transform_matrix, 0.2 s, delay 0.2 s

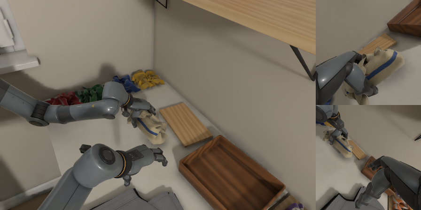R 523 -173 165, 17 6 -98, 93 33 18, 96, tips 18 -13 122, 29 105 124, 6 107 124, -18 107 121. L 626 113 75, 6 0 -100, -98 -17 -6, 65, tips 17 -5 123, 27 -86 125, 6 -86 125, -16 -84 121. Camera 405 -538 740, 31 70 -64, 92 -38 3
right matrix: -0.338 0.926 0.169 0.523 0.941 0.333 0.058 -0.173 -0.003 0.178 -0.984 0.165; gripper: 0.096; thumb: 0.018 -0.013 0.122; index: 0.029 0.105 0.124; middle: 0.006 0.107 0.124; ring: -0.018 0.107 0.121
left matrix: 0.174 -0.983 0.055 0.626 -0.985 -0.174 0.004 0.113 0.005 -0.055 -0.998 0.075; gripper: 0.065; thumb: 0.017 -0.005 0.123; index: 0.027 -0.086 0.125; middle: 0.006 -0.086 0.125; ring: -0.016 -0.084 0.121

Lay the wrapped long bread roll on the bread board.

right thumb: 0.017 -0.013 0.122; index: 0.029 0.107 0.124
left matrix: 0.156 -0.986 0.064 0.658 -0.988 -0.156 0.008 0.111 0.003 -0.065 -0.998 0.080; gripper: 0.050; thumb: 0.017 -0.018 0.123; index: 0.027 -0.080 0.125; middle: 0.006 -0.083 0.125; ring: -0.016 -0.082 0.121
